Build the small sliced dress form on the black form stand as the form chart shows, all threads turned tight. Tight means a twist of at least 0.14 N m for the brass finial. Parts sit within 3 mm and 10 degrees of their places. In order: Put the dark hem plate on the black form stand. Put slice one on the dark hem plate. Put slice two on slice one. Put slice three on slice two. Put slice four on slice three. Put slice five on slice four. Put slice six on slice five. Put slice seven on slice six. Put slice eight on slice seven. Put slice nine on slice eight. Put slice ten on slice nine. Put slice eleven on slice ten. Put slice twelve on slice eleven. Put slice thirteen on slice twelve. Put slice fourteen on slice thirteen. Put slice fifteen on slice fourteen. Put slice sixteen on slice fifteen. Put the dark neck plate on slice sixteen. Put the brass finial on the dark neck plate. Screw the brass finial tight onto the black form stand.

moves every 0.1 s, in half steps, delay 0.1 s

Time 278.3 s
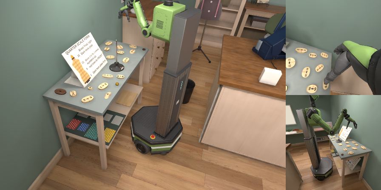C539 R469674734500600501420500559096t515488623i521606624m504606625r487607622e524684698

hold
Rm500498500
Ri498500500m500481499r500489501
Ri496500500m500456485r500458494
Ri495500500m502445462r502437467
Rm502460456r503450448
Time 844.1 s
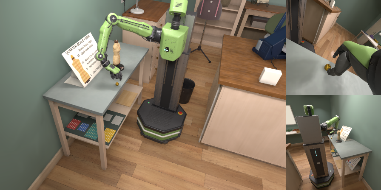C539 R465741591512599502593490465030t515516624i515578625m506543574r490540566e453642639

R501508498499500504500
R501518498498502506500
R501526498496504509500
R501532498496504511500
R503534499496502511500
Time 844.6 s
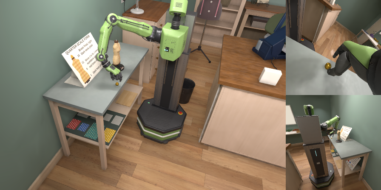C539 R465745591507600500593493464030t515516624i515578625m506543574r490540566e453643638

R502534501496502511500
R502528501498502510500
R502520501499502508500
R502510501
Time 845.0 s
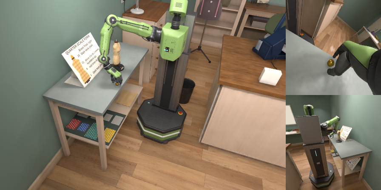C539 R465751591500600498593499463030t515516624i515578625m506543574r490540566e452645637

R502504501
hold
hold
Rt500504500i500496500
Rt500505500i500495500
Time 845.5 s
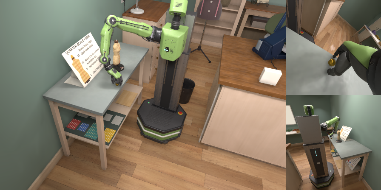C539 R465752591499600498593500462030t515516624i515578625m506543574r490540566e452645637

Ri500495500
Rt500504500i500495500
Rt500503500i500495500
Rt500504500i500495500
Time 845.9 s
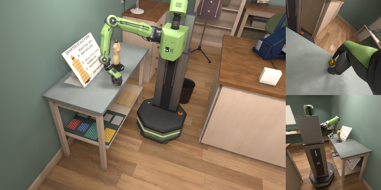C539 R465752591499600498593500462021t515521624i515571625m506543574r490540566e452645637

Rt500504500i500495500
Rt500504500i500495500
Rt500504500i500495500
Rt500504500i500495500
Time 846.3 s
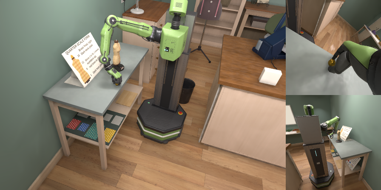C539 R465752591499600498593500462014t515526624i515566626m506543574r490540566e452645637

Rt500501500i500499500
Rt500504499i501495499m500500499
Rt500508498i501491497m500500497r500501498
Rt500511497i501488496r500500497
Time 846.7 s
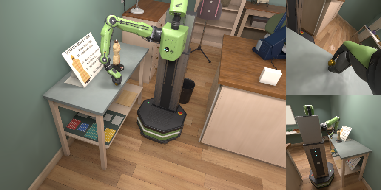C539 R465752591499600498593500462012t516527624i516564626m506544574r490540566e452645637

Rm500500497r500500497
Rt501512497i502489497m500500497r500500497
Rm500500497r500500497
Rm500500497r500500497
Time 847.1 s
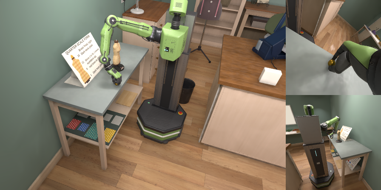C539 R465752591499600498593500462011t515528624i515563625m507544570r490540562e452645637

hold
R500496500m500500497r500501497
R499484497500498496500
R498470499502496490500m500500497r500501498
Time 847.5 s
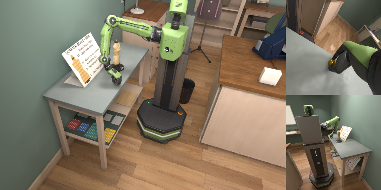C539 R465752591499600498593500463011t515528624i516563625m507544566r490541558e452644637

R499462502503492486500
R500462504503488486500m500501498r500501499
R502482507501484492500
R503502508501486498500
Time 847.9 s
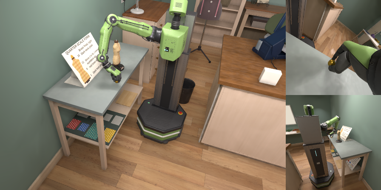C539 R465744591508600500595492469011t515528624i516563625m507544564r490542557e453643637

R505510504500492500500
R502504501
hold
R502500501500500500500
